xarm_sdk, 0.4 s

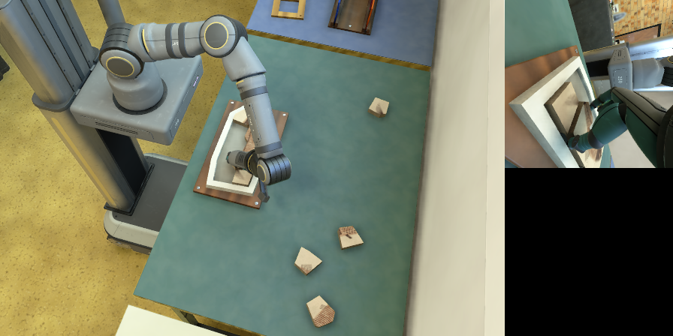R 380 -81 44, 2 52 -86, -100 7 2, 38, tips 13 4 105, 12 71 106, 5 38 53. Base. Camera 559 -627 1025, -13 47 -87, 96 27 0
arm.set_servo_cartesian([380.1, -81.2, 43.8, 178.7, 31.2, -94.8])
arm.set_gripper_position(398)
arm.move_thumb(12.7, 3.9, 104.7)
arm.move_index(12.4, 70.8, 105.5)
arm.move_middle(5.3, 37.7, 52.7)
base.move(0.0, 0.0, 0.0)

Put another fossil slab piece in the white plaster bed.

arm.set_servo_cartesian([384.3, -81.8, 38.3, 178.8, 31.2, -94.8])
arm.set_gripper_position(240)
arm.move_thumb(13.8, 24.5, 103.5)
arm.move_index(13.9, 51.4, 103.5)
